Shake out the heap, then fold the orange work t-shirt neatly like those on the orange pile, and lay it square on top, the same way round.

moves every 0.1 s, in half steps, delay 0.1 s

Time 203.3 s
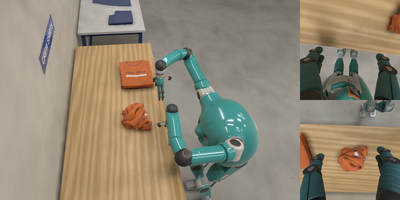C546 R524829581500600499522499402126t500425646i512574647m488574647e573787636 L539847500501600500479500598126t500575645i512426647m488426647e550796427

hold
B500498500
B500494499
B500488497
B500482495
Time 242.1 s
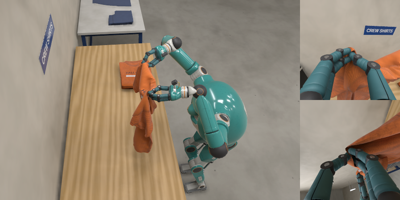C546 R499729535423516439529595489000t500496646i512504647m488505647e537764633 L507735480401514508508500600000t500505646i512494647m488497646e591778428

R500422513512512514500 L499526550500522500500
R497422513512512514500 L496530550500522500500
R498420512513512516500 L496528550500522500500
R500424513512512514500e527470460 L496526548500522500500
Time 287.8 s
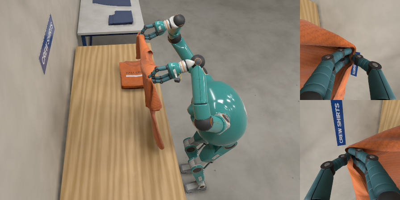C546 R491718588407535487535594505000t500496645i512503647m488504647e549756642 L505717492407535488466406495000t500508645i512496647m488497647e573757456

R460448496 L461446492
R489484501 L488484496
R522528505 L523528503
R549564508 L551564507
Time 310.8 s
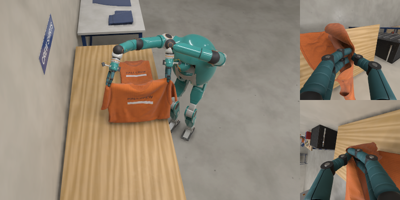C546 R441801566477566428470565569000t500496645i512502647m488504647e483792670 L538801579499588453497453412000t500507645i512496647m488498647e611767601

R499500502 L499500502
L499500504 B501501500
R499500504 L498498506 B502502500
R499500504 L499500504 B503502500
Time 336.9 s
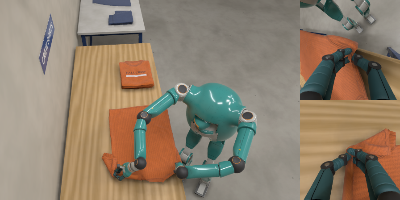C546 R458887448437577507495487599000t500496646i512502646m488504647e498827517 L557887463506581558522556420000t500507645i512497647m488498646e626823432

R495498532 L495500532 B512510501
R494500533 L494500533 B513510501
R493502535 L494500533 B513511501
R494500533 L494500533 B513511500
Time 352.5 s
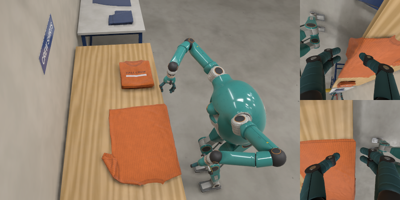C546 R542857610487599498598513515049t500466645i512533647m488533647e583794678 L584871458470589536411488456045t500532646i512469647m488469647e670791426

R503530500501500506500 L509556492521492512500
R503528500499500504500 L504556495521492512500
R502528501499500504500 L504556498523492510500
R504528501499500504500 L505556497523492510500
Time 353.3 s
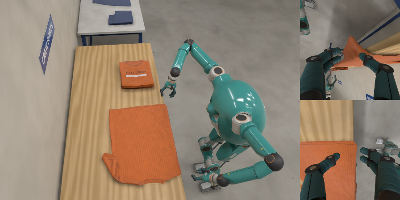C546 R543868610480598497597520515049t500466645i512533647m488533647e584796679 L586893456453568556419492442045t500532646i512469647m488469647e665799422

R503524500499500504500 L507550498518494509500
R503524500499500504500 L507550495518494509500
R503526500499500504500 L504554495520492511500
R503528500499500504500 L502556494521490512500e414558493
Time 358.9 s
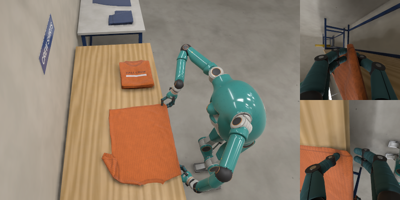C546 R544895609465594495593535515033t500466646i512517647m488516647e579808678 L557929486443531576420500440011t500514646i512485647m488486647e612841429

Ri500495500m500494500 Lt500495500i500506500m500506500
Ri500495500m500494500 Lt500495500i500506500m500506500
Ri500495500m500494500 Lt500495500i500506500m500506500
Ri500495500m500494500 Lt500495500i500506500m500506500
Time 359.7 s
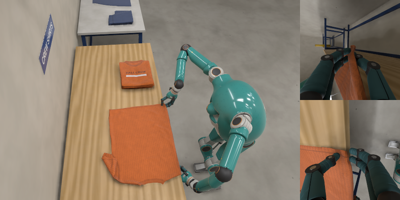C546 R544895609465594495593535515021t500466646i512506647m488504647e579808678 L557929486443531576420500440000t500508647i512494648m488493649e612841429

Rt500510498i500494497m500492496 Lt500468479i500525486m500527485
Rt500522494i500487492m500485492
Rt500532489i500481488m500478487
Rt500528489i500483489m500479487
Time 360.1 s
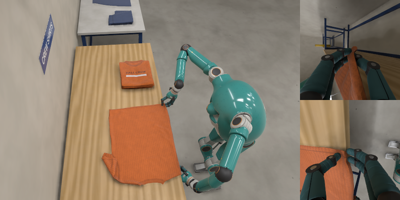C546 R544895609465594495593535515011t500471644i512499644m488500646e579808678 L557929486443531576420500440000t500506646i512496647m488494648e612841429

R497504500t500522491i500486492
Ri500486493
R497502500
R496502499
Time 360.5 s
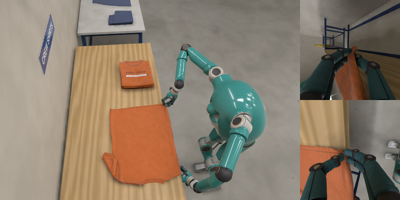C546 R544894609466594495593535515000t500481642i512493642m488498645e580808678 L557929486443531576420500440000t500506646i512496647m488494648e612841429

Rt500520492i500486492
R496500499
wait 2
R496500499
R494498498
hold
Rm500480488
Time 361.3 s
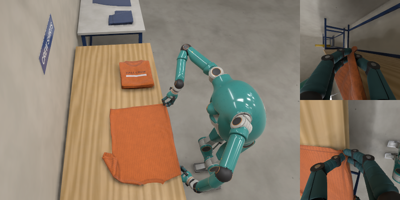C546 R544894609466594495593534515000t500482642i512493643m488498645e579808678 L557929486443531576420500440000t500506646i512496647m488494648e612841429

R496498499
hold
R494498498
Rt500520491
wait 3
R496498499 L519492502507494491500
R496496499 L536484506513490480500
L545482508516488477500
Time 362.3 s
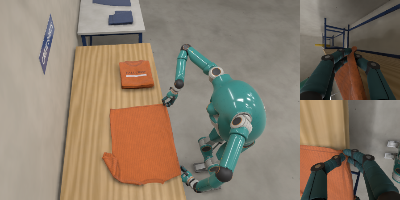C546 R544894609466594495593534515000t500483642i512492643m488498645e579807678 L560928487442531575422506438000t500506646i512496647m488494648e615839427

R494496501 L545482508516488477500e518476486
R494496501 L546482506516490477500
R494494501 L543480506517490478500
L545482508517488478500
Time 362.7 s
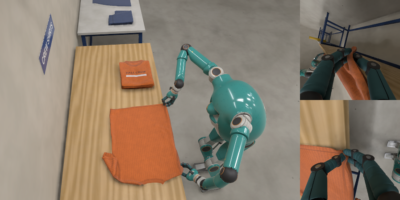C546 R544893609467594495593534515000t500483642i512492643m488499646e580807678 L568925488441533574429523433000t500506646i512496647m488494648e618835425

R494494501 L543480506516488477500
R494494501 L532470505514488476500
R496494499 L519460505514488473500
R496494499 L513454503514488473500
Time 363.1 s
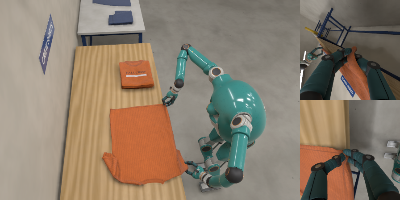C546 R544893609467594495593534515000t500483642i512492643m488499646e580807678 L577919489440535572441543431000t500506646i512496647m488494648e624829422

R493494499 L513454503514488473500
R499496502 L513454503514488473500
R500496500 L513454503514488473500
R500496500 L513454503514488473500
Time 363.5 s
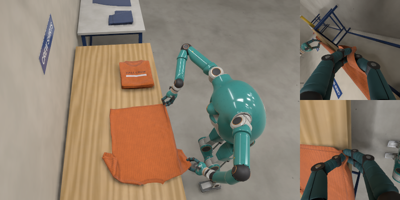C546 R544892609466594495593534515000t500483642i512492643m488497645e580807679 L580908489442541570461562432000t500506646i512496647m488494648e632816419

L513452503514488473500
R500496500 L513452503514486473500
R500496500 L512454502514486473500
R496492499 L497450498513488474500
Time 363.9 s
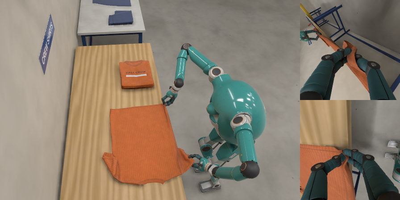C546 R544891609466594495593534515000t500483642i512492643m488497645e580806679 L583899490443546569480573435000t500506646i512496647m488494648e639809419

R491486498500500497500 L482444496513488477500
R488484498 L477444497512488479500
R488486498501500496500 L477448497511490480500
R490486497 L478450495508490481500
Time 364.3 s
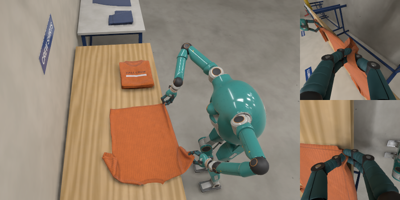C546 R542889609467594495593533515000t500483642i512492643m488497645e580805679 L580888489446549568499580440000t500506646i512496647m488494648e649801420

R490486497500500497500 L479452494508488481500
R490488500500500497500 L479454494511488480500
R490488500501500496500 L480452497511488480500
R490486500 L478450495509488479500
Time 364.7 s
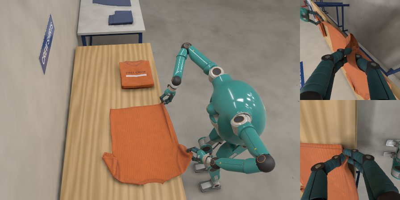C546 R540886608469595495594531515000t500483642i512492643m488497645e580804678 L575878488447553567514583446000t500506646i512496647m488494648e655797421

R488484498500500497500 L478446495510488477500
R487484500501500496500 L475444493510488477500
R481484498502500494500 L465448493508488481500
R478484495501500493500 L455456492507488485500
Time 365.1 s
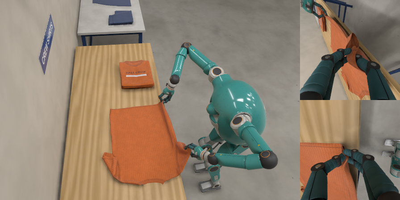C546 R538883608472596495595528515000t500483642i512492643m488497645e579803677 L571867487450557566532582453000t500506646i512496647m488494648e656792423

R475482496502500491500 L449460493506490487500
R475482496502500491500 L449460493506490487500
R474482495502500491500e483488479 L449460493506490487500
R475482496502502491500 L451460492504488488500
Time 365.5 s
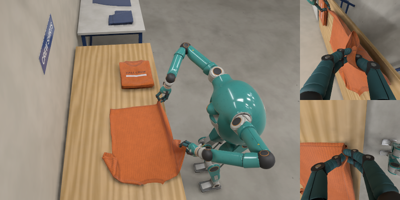C546 R532879607479598497596521516000t500483642i512492643m488497645e576801674 L559857485452560564545579459000t500506646i512496647m488495648e651793422

R472486496502500491500 L451470492504488488500
R470490496502500491500 L452482493506490489500
R468492495502500491500 L452488493506490489500
R467492494500500490500 L453488491506490489500e458520498
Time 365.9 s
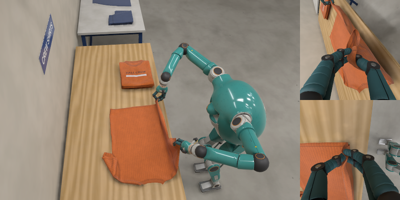C546 R527876607485599498598515516000t500483642i512492643m488497645e573801671 L550851484453562563554576464000t500506646i512496647m488495648e645798421

R468494495502500491500 L455488492504488488500
R468494495502500491500 L455488492504490488500
R472498496502500491500 L453500491505490491500
R478502495501500493500 L451510492503490492500
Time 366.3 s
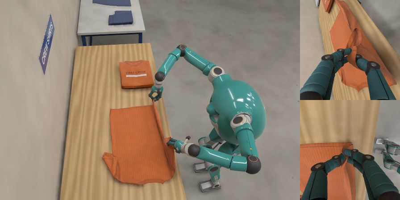C546 R520875606492600499598508516000t500483642i512492643m488497645e568801666 L540849483454564561563572471000t500506646i512496647m488495648e636802420

R480506497501500496500 L451516492503492492500
R478506498501502496500 L451516492502492494500
R480506497502502494500 L451516492502492494500
R480504497502500494500 L452516490502492494500
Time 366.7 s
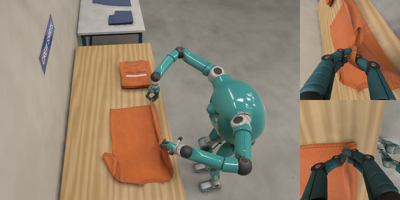C546 R515876605497600499599503515000t500483642i512492643m488497645e564803660 L528852481454565560569569478000t500506646i512496647m488495648e624808422

R480506497501500493500 L452516490502490494500
R480506497501500493500 L451516492502490494500
R480506497502500494500 L451514492505492494500
R480504497501500496500 L453514491504492495500
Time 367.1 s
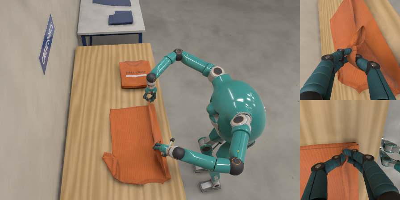C546 R510877604502600500599498516000t500483642i512492643m488497645e560805656 L517856479453566558573566484000t500506646i512496647m488495648e615813425

R488504498 L469510494501494496500
R496502499501500498500
hold
R500498500500500500500 L502500501
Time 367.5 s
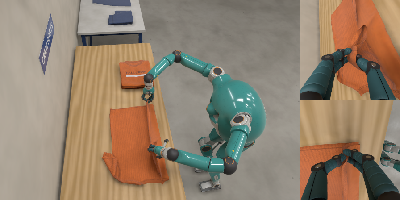C546 R508878604505600501599495516000t500483642i512492643m488497645e559806654 L512857478453567558576564487000t500506646i512496647m488495648e612814426

hold
hold
hold
R499500502
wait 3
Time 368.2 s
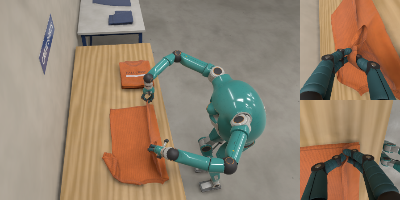C546 R508877604504600501599495516000t500483642i512492643m488497645e559806654 L512857478453567558575564487000t500506646i512496647m488495648e612814426

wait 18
R497504500500500497500 L490514497501498498500
R493510499501500496500 L480526497501496496500
R491512498501500493500 L474534497501494496500
R493512499501500493500 L472530496500492497500
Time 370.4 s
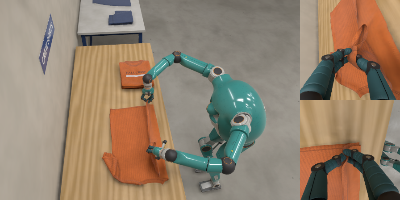C546 R507879604507600501599493516000t500483642i512492643m488497645e558807653 L509861478454568557577563488000t500506646i512496647m488495648e610816427

R494512501502500494500 L475532496500492497500
R494512501501500496500 L475532496501492496500
R493512499501500496500 L475534496501492496500
R493512499501500493500 L477532497502494497500
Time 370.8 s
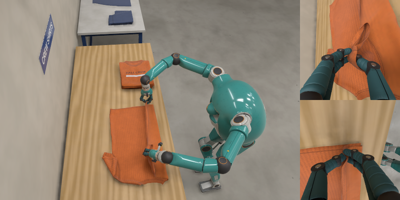C546 R505881604512599502598488515000t500483642i512492643m488497645e556809649 L503869477452569554579560494000t500506646i512496647m488495648e604820430

R493512499501500493500 L477530497502494497500
R493512499501500496500 L475532496500492497500
R493512499502500494500 L477534497500492497500
R493514502501500493500 L481538498501490496500
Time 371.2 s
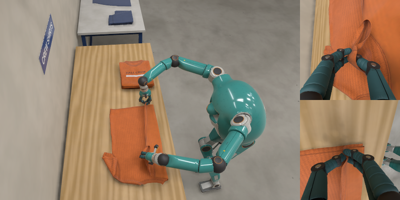C546 R504884603516599502598484516000t500483642i512492643m488497645e555811646 L498875476451569553581559497000t500506646i512496647m488495648e601823433

R494516501501500493500 L484542498501490496500
R494516501501500493500 L482542496500490497500
R493516499502500491500 L482542496501490498500
R492516501503500492500 L484538498502490497500
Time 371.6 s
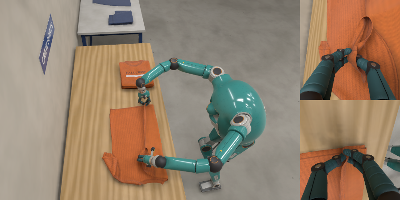C546 R503887604521598503596478515000t500483642i512492643m488497645e553814642 L495884476449570550582557504000t500506646i512496647m488495648e597827436

L491524498
L497506500
hold
L500498500
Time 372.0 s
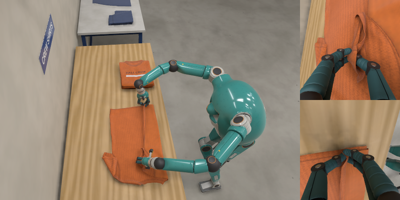C546 R502889604524597504596476515000t500483642i512492643m488497645e552816638 L493888475448571549583556507000t500506646i512496647m488495648e595830438

hold
hold
hold
L498500499
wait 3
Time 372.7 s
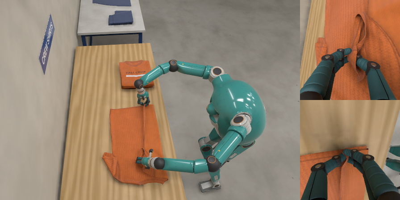C546 R502889604524597504596476515000t500483642i512492643m488497645e552816638 L493888475448571549583556507000t500506646i512496647m488495648e595830438

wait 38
L491498498
L482498496498500499500
L477498497
L477498494498500499500
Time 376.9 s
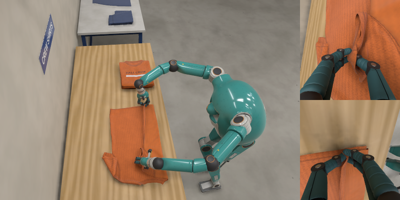C546 R502889604524597504596476515000t500483642i512492643m488497645e552816638 L490888475449571548583555506000t500506646i512496647m488495648e594830439

L477498494498498499500
L479498494498498499500
L487500497
hold
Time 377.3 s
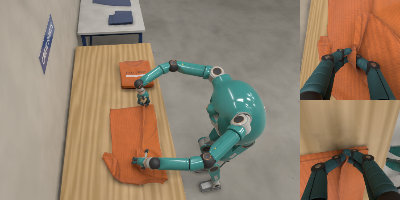C546 R502889604524597504596476515000t500483642i512492643m488497645e552816638 L485887474449572547583555506000t500506646i512496647m488495648e589831444

L500500500
hold
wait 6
L515484504499504502500
L528468507500506503500
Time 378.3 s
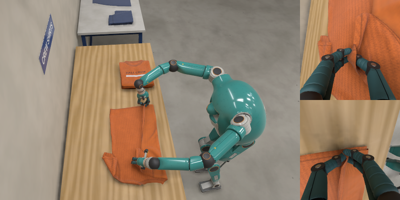C546 R502889604524597504596476515000t500483642i512492643m488497645e552816638 L485887474449572547583555507000t500506646i512496647m488495648e589831444

L533460506502506504500
L533462506503508505500
L532464508501508506500
L532464508501508506500
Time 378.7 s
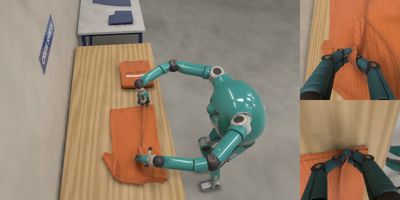C546 R502889604524597504596476515000t500483642i512492643m488497645e552816638 L493879475449570551582558502000t500506646i512496647m488495648e597825436

L532460508502508504500
L533460506502508504500
L537462509503508505500
L543466511503508505500
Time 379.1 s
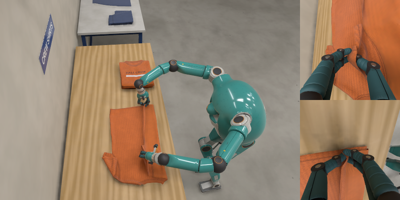C546 R502889604524597504596476515000t500483642i512492643m488497645e552816638 L500870477450567554579561498000t500506646i512496647m488495648e604821431

L545466510503508505500
L545466508503508505500
L545468508503510505500
L539472508503508505500
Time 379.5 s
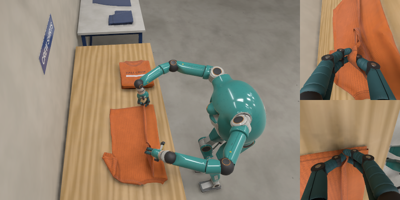C546 R502889604524597504596476515000t500483642i512492643m488497645e552816638 L509864479450564558577564496000t500506646i512496647m488495648e610818427

L509498502503504502500
L475526496
L459544493502500497500
L457544494502498497500
